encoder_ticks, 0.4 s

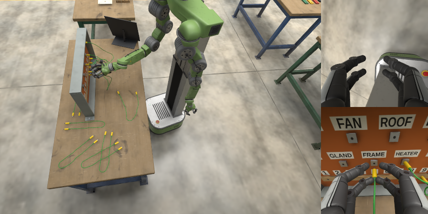R joints -20 -26 60 58 110 47 -39, 642 -134 1031, 91 -25 -32, -26 -97 0, 21, tips 18 -19 147, 18 19 146, -18 9 143, -18 -9 143. L joints -17 -43 24 20 0 -21 -153, -148 275 571, -27 11 -96, 96 1 -27, 40, tips 18 28 147, 18 -28 147, -18 -28 147, -18 28 147. Torso joints 824. Base. Camera 584 866 2112, -26 -43 -87, -92 39 8
1815,1753,2726,2709,3301,2584,1602,21,18,-19,147,18,19,146,-18,9,143,-18,-9,143,1855,1557,2322,2277,2046,1809,308,40,18,28,147,18,-28,147,-18,-28,147,-18,28,147,824,0,0,2048

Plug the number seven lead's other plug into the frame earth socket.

1839,1804,2712,2668,3321,2559,1593,21,18,-19,147,18,19,146,-18,-7,135,-18,7,135,1855,1557,2322,2276,2047,1810,308,40,18,28,147,18,-28,146,-18,-28,146,-18,28,146,824,0,0,2048
